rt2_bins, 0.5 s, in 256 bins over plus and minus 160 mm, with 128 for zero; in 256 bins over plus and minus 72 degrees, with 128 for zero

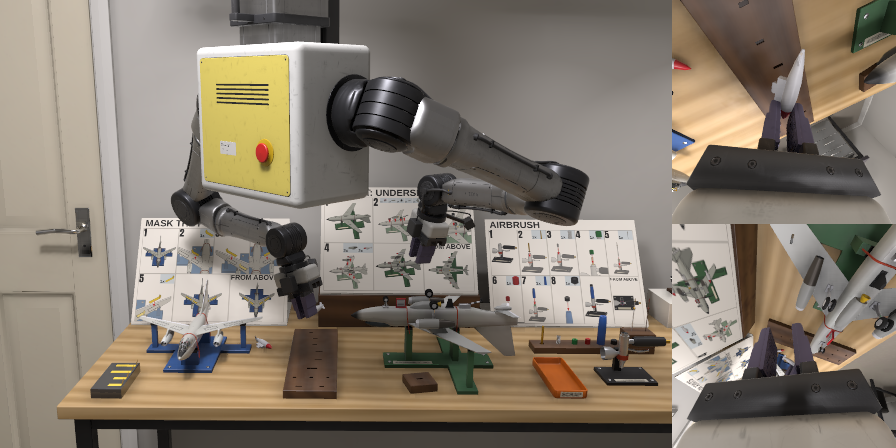R 417 -8 238, 3 29 -96, -34 -90 -28, 22. L 170 126 121, 8 -31 -95, 26 -91 32, 12. Base. Camera -791 -967 643, 68 70 -21, 72 -69 0

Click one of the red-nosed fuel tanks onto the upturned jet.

0 115 150 147 148 109 158 194 216 101 176 103 103 105 255 128 128 128
